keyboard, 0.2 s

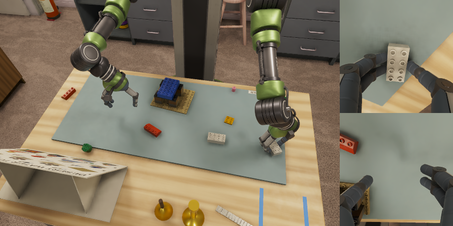R -229 721 601, 0 100 0, -99 0 12, 78, tips 0 -48 145, 12 47 146, -12 47 146. L 318 785 434, 0 100 0, 96 0 26, 29, tips 0 24 146, 12 -22 147, -12 -22 147. Base. Camera 816, -5 80 60, 100 6 0

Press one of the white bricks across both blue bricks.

L> r7 x16 thumb 0 -4 -2 index 0 2 -2 middle 0 3 -2
